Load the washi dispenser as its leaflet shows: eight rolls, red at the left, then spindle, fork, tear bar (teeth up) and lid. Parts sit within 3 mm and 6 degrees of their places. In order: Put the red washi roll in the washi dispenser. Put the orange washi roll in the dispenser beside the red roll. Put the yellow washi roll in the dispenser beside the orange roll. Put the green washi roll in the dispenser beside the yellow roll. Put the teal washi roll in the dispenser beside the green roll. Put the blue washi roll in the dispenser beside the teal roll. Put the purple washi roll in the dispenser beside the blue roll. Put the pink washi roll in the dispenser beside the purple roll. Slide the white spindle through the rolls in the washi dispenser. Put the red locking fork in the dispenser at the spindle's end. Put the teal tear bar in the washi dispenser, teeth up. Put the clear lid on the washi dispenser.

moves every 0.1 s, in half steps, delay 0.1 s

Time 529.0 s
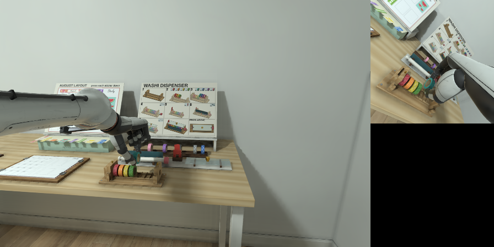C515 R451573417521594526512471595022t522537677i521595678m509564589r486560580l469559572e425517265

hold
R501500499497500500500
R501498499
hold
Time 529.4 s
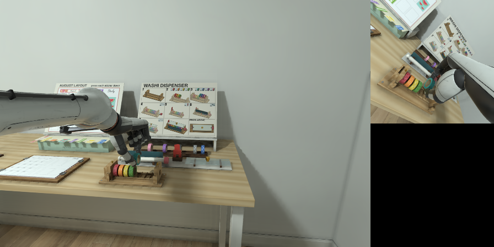C515 R451573416521595525511472595022t522537677i521595678m509564589r486560580l469559572e425516266

hold
hold
hold
R500500500
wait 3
R500510500
R501520499
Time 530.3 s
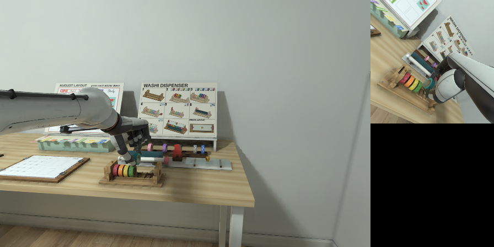C515 R451573417521595525512473595022t522537677i521595678m509564589r486560580l469559572e426516266

R501534499
R501542499
R501540499501500501500
R501530499
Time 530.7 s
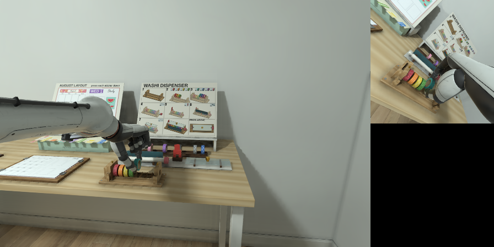C515 R451581417521595525511473596022t522537677i521595678m509564589r486560580l469559572e426516267

R500520500
R500516500
hold
hold
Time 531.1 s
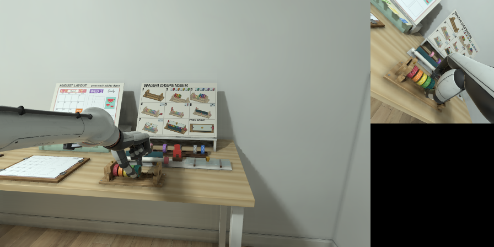C515 R451586417520595525512472595022t522537677i521595678m509564589r486560580l469559572e426516267

hold
R501500499t501511498i502489498
Rt500504499i500496499
Rt500499500i500501500
Rt500499500i500501500
Rt500498500i500502500
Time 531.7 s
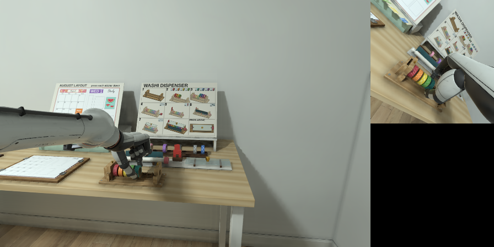C515 R451586417520595525512472595024t521535677i521597678m509564589r486560580l469559572e426516267

Rt500498500i500502500
Rt500496500i500504500m500499502r500499502l500499502
Rm500499508r500496504
Rm500497510r500498508l501497507
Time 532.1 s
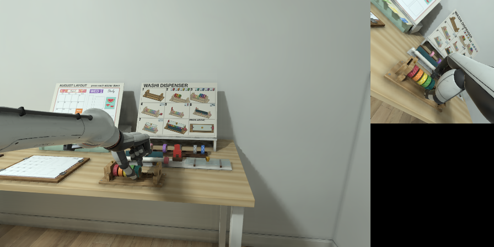C515 R451586417520595525512472595028t521532677i521600678m509563591r486559581l469559573e426516267

Rm500498510r500499506l501498505
R500496500m500500507r500500505l501497505
R500482500m500500503r500500503l501498504
R500466500m499501503r500500503
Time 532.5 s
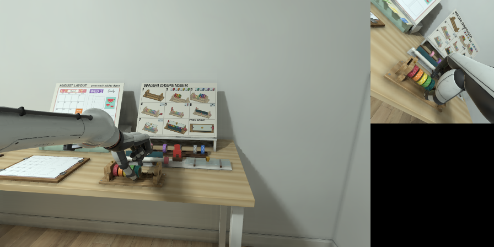C515 R451585417520595525512472595029t521531677i521602678m509561602r486557588l469555580e426516267

R504448501m499500503r500500503l501500503
R513436510r500500503
R538438530r500500503l500501502
R561458550
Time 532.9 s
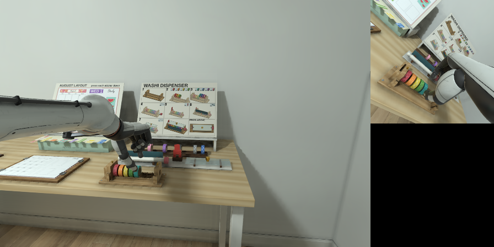C515 R453573419520595525512472595029t521531677i521602678m509561605r486557592l470554583e425516270

R575476561l500501501
R582486565
R585494568
R585500568
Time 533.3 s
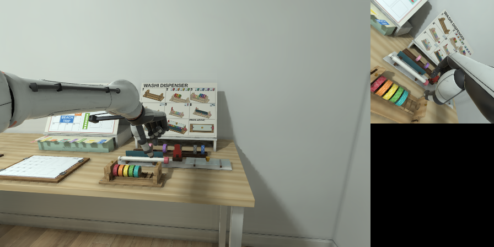C515 R470568432520595524511473596030t521531677i521602678m509561605r486557594l470555584e429515287

R586504567
R586504567
R583506567
R582506565503500497500
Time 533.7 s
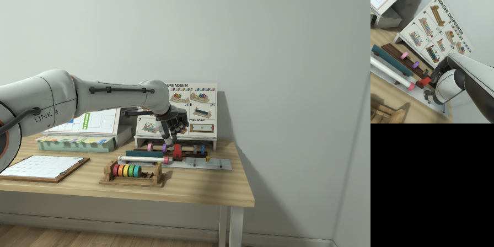C515 R488569447520595524511474596030t521531677i521602678m509561605r486557594l470555584e438518306

R582508565
R585510568
R579512565
R572514558
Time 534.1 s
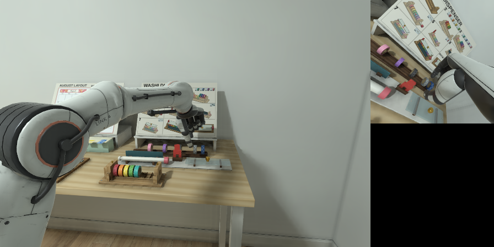C515 R506571461520595523511474596030t521531677i521602678m509561605r486557594l470556584e450528324

R554516543
R531516523m500501500
R513508510
hold
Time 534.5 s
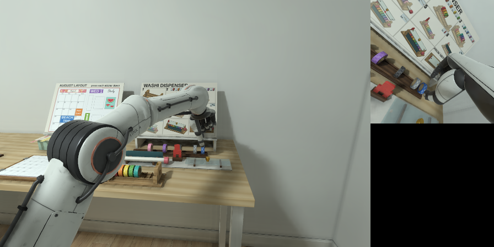C515 R517575469520595524511473596030t521531677i521602678m509561605r486557594l470556584e455534331

hold
hold
hold
hold
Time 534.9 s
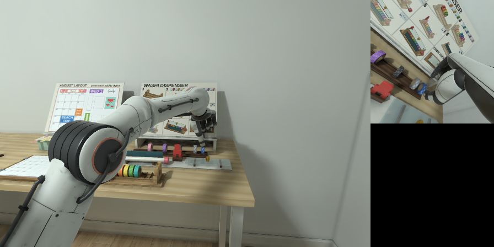C515 R517575470521595525511472595030t521531677i521602678m509562605r486557594l470556584e455534331

hold
R497498497
hold
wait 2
R500512500
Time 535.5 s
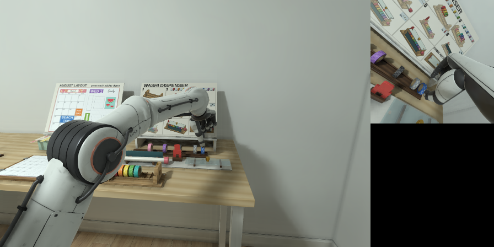C515 R516575469521595525511472595030t521531677i521602678m509562605r486557594l470556584e455533331

R500528500
R499540499
R499540499
R500532497
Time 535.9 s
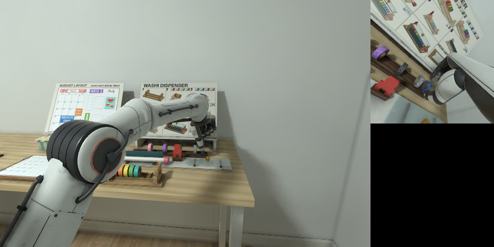C515 R516583470521595525511473596030t521531677i521602678m509562605r486557594l470556584e455533330

R500522497
R500510497
hold
hold
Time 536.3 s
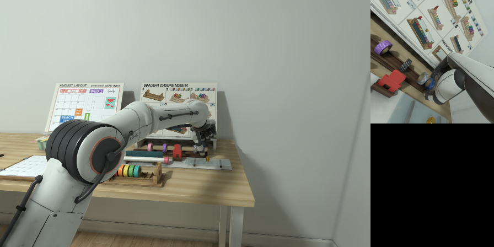C515 R517586470521595525511472595030t521531677i521602678m509562605r486557594l470556584e455533330

hold
Rt500505500i500494500
hold
Rt500505500i500494500
Rt500504500i500494500
Rt500502499i500496499
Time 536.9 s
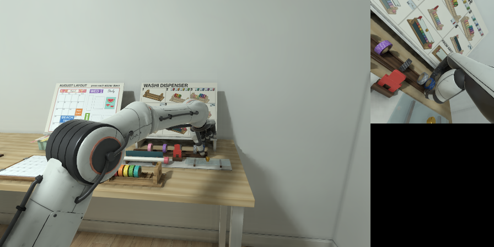C515 R517586470521595525511472595023t521535677i522598679m509562605r486557594l470556584e455533330

R499498499t501508498i501490497m500500497r500500497l500500498
Rt501513497i502486496m500500495r500500496l501500496
Rt501515497i501486497r500500496l501501496
R499490499t501515497m500500495r500500496l501501496
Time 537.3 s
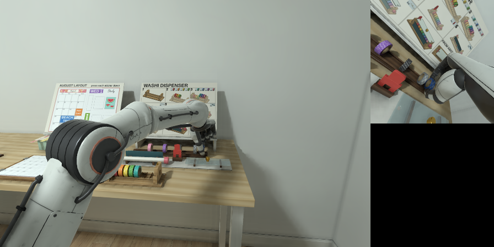C515 R517586470521595525511472595021t521536676i522595678m509562601r486557590l470556581e455533330

R499476499m500500496r500500496l501501496
R493454493m500500496r499500496
R483432483m500500496r499501496l500501497
R466426469m500500496r500501496l500501497
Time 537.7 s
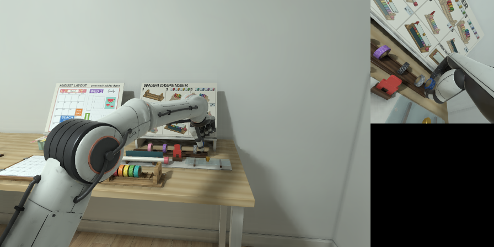C515 R515578468521595525511472595021t521536677i521595678m509562596r486557585l470557577e453532329

R449436452m500500496r500501496l500501497
R435452440m500500496r500501496l500501497
R427466432
R424480432m500502498r499502498l500501498
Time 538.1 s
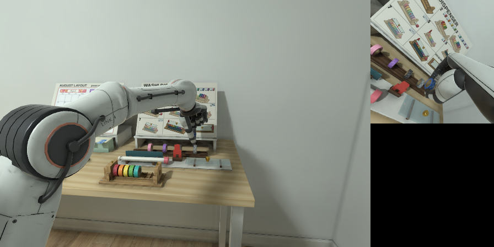C515 R502567456521594526511471595021t521536677i521595678m509562591r486558581l469559573e444522315

R424490432
R424496429
R422500428m500501499r500502499
R424500429
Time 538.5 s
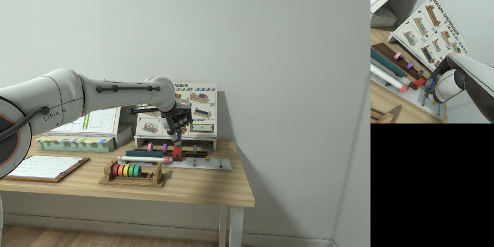C515 R485565441521594526511471595022t521536677i521595678m509564589r486560580l469559572e433516296

R424502429
R422506430
R424510432
R427514432
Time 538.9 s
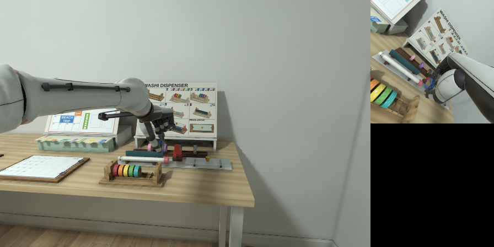C515 R468567427521594526511471595023t521536677i521595678m509565589r486561579l469559572e426515278

R431522436
R448528450
R470528473
R486522489
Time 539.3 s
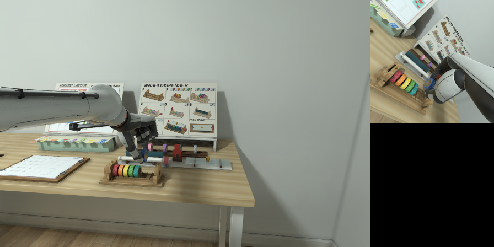C515 R456572416521594526511471595023t521536677i521595678m509565589r486561579l469559572e424516266

R496510496
hold
hold
hold
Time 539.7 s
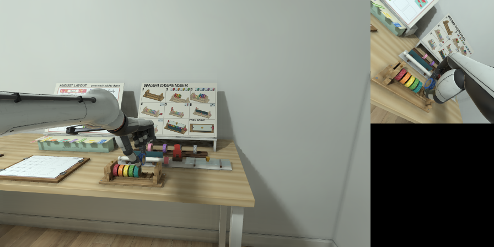C515 R456573416521595525511472595023t521536677i521595678m509564589r486561579l469559572e424516266

hold
hold
R503500500
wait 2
R500500500t500515497i503486497
hold
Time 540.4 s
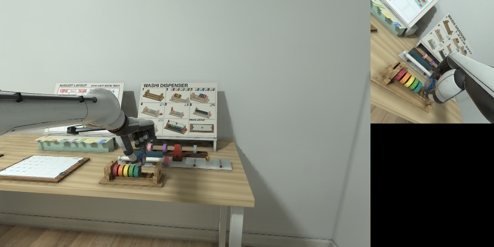C515 R456573416521595525511472595023t521536677i521595678m509565589r486561579l469559572e424516266

R500502500
R501508499
R500520500501498499500
R500534500
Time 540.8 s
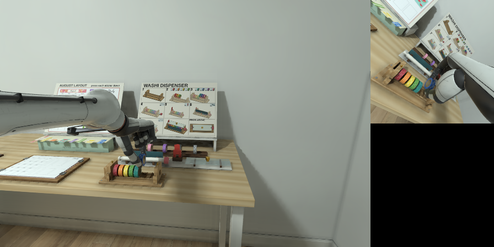C515 R456575416521595525511472596022t520536677i522595678m509565589r486561579l469559572e424516266

R500542500501498501500
R500538500
R501530499
R501520499
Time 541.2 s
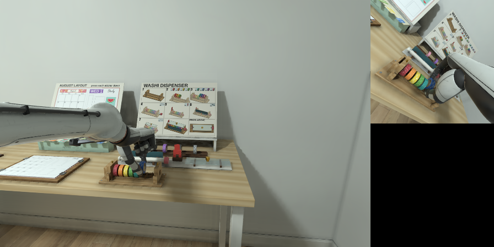C515 R456583416520594526510472595022t520536677i522595678m509565589r486561579l469559572e425516267

R501514499
R500508500
hold
Rt502514496i501486496
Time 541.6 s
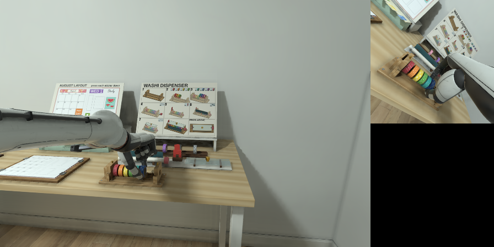C515 R456586416520594526510472595022t520536677i522595678m509565589r486561579l469559572e425516268

hold
Rt502511498i501489498
Rt500504500i501497500
Rt499500500i501501500
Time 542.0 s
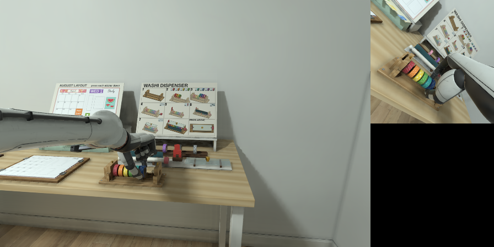C515 R456586416520594526510472595023t521536676i522595678m509565589r486561579l469559572e425516268

Rt500499500i501501500
Rt500498500i500502500
Rt500498500i500502500
Rt500496500i500505500m500499503r500499502l500499502
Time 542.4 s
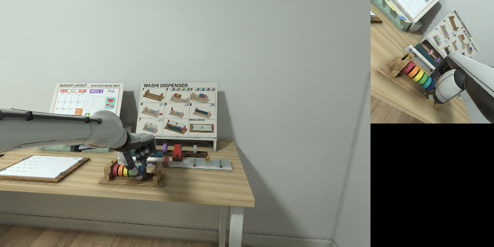C515 R456586416520594526510472595026t520534677i522598678m509565589r486561579l469559572e425516268

Ri500504500m500499508
Rt501498500i499502500m500499508r500497509l500499506
Rt501500500m500500509r500498506l502496506
R501496499m500499508r500496506l501498508
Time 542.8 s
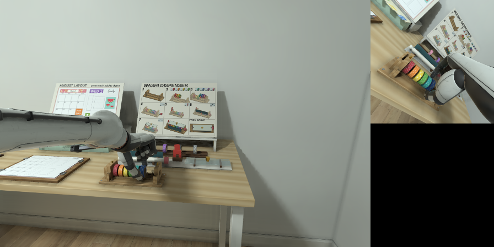C515 R456586416520594526510472595030t521531677i522602678m509563596r486558585l469558576e425516268

R501484499m500500503r500498505
R500468500m500500503l500501504
R501452504m500500503r500500503l501500503
R504444513m500500503r500501502
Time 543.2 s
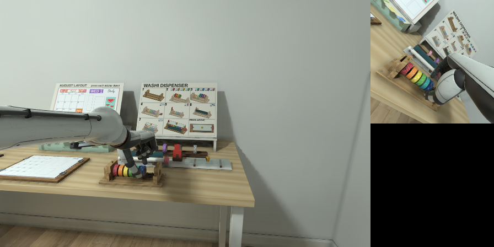C515 R456581417520594526510471595030t521531677i522602678m509563602r486556591l469556583e425516267

R511452542m500499502r500501502
R518470572
R522486593
R524494600
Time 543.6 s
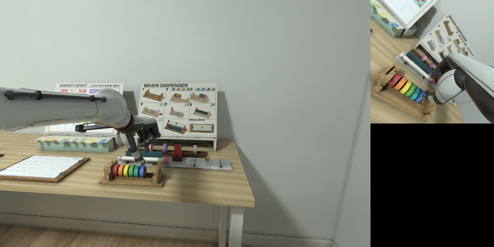C515 R459572428520595525510472596029t521531677i522602678m509562605r486557593l470556585e427515281

R525502602
R527506603
R527508600503502500500
R525508602
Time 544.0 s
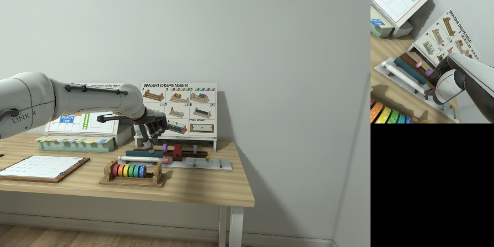C515 R464573451520595524510474596029t521531677i522602678m509562605r486557593l470556585e433517304

R524506598
R522506591
R517504568
R511502542
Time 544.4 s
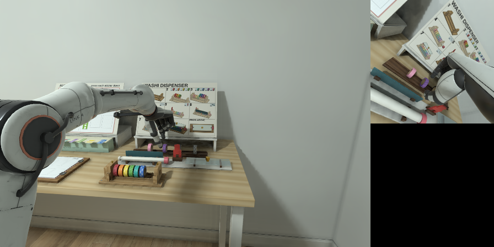C515 R469575471519595523511474596029t521531677i522602678m509562605r486557593l470556585e437525323

R504498518
hold
hold
R501498499501500499500
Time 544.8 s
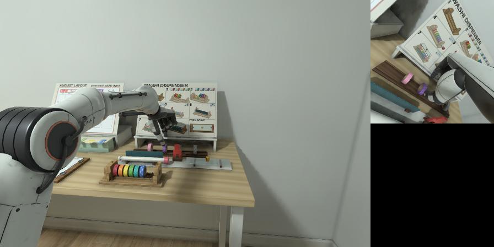C515 R470575475520595525511473596029t521531677i522602678m509562605r486557593l470556585e437526325

R501498499
hold
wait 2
R500496497
hold
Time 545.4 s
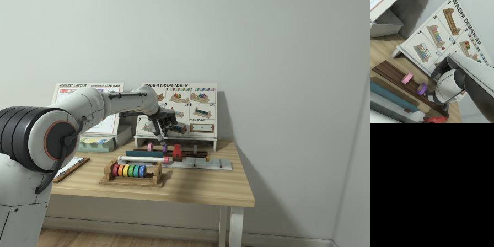C515 R471575475520595525511472596029t521531677i522602678m509562605r486557593l470556585e437526325

hold
hold
R499512499
R499528499500502500500
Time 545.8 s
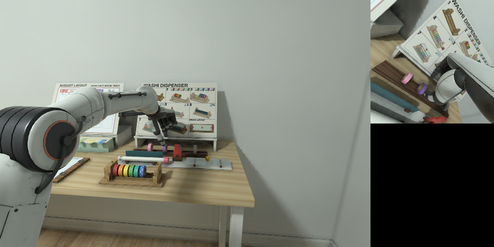C515 R470576475520595525511472596029t521531677i522602678m509562605r486557593l470556585e437526325

R499540499
R500540497
R500534497
R501522499
